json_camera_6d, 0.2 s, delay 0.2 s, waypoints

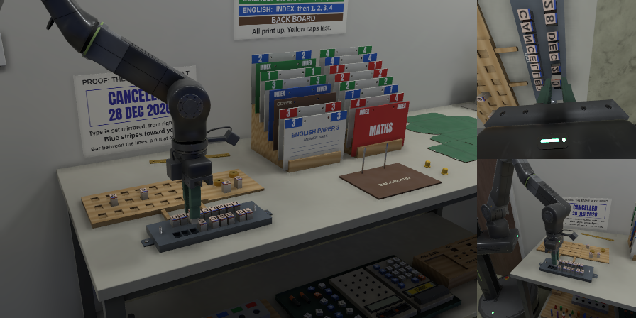R -94 103 923, 0 93 36, 45 32 -83, 19. Base. Camera 1343, 0 -93 -36
{"arm": {"position": [-0.094, 0.103, 0.923], "rotation": [0.893, -0.158, 0.422, 0.451, 0.322, -0.832], "gripper": 0.019}, "base": [0.000, 0.000, 0.000]}

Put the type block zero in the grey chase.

{"arm": {"position": [-0.093, 0.106, 0.924], "rotation": [0.893, -0.160, 0.421, 0.450, 0.322, -0.833], "gripper": 0.000}, "base": [0.000, 0.000, 0.000]}
